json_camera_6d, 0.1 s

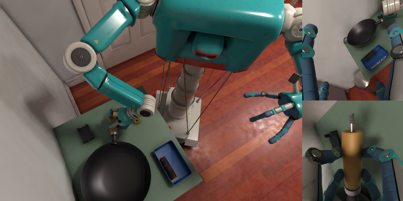R -169 96 846, -71 35 62, 57 80 20, 40, tips 0 -27 123, 26 0 123, 0 26 122, -27 0 123. L 321 49 545, -90 40 17, -34 -90 28, 126, tips 0 73 123, 73 0 123, 0 -73 123, -73 0 123. Camera 881, 1 -43 -90
{"right": {"position": [-0.169, 0.096, 0.846], "rotation": [0.420, -0.494, 0.761, 0.570, 0.796, 0.202], "gripper": 0.040, "thumb": [0.000, -0.027, 0.123], "index": [0.026, 0.000, 0.123], "middle": [0.000, 0.026, 0.122], "ring": [-0.027, 0.000, 0.123]}, "left": {"position": [0.321, 0.049, 0.545], "rotation": [-0.267, -0.193, -0.944, -0.344, -0.896, 0.280], "gripper": 0.126, "thumb": [0.000, 0.073, 0.123], "index": [0.073, 0.000, 0.123], "middle": [0.000, -0.073, 0.123], "ring": [-0.073, 0.000, 0.123]}}

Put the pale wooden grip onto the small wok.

{"right": {"position": [-0.164, 0.095, 0.842], "rotation": [0.421, -0.495, 0.760, 0.570, 0.796, 0.203], "gripper": 0.046, "thumb": [0.000, -0.031, 0.123], "index": [0.030, 0.000, 0.123], "middle": [0.000, 0.030, 0.122], "ring": [-0.031, 0.000, 0.123]}, "left": {"position": [0.321, 0.050, 0.545], "rotation": [-0.267, -0.192, -0.944, -0.344, -0.896, 0.280], "gripper": 0.126, "thumb": [0.000, 0.073, 0.123], "index": [0.073, 0.000, 0.123], "middle": [0.000, -0.073, 0.123], "ring": [-0.073, 0.000, 0.123]}}
